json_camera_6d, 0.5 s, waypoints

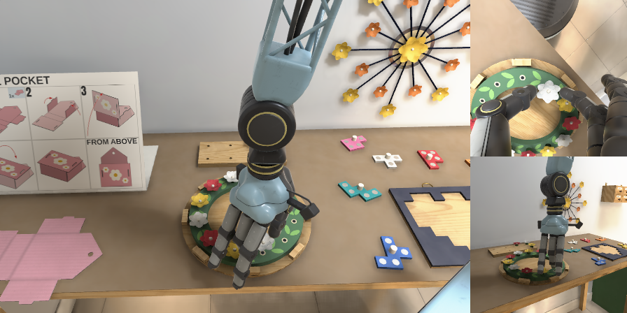R 56 163 622, 4 81 59, -72 43 -55, 40, tips 0 -33 176, 30 98 175, 0 30 178, -30 104 173. Camera 593, -1 -77 -64
{"arm": {"position": [0.056, 0.163, 0.622], "rotation": [0.693, 0.404, -0.596, -0.720, 0.430, -0.545], "gripper": 0.040, "thumb": [0.000, -0.033, 0.176], "index": [0.030, 0.098, 0.175], "middle": [0.000, 0.030, 0.178], "ring": [-0.030, 0.104, 0.173]}}

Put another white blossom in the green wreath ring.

{"arm": {"position": [0.056, 0.168, 0.625], "rotation": [0.695, 0.403, -0.596, -0.718, 0.429, -0.547], "gripper": 0.025, "thumb": [0.000, -0.027, 0.175], "index": [0.030, 0.098, 0.175], "middle": [0.000, 0.022, 0.175], "ring": [-0.030, 0.109, 0.169]}}
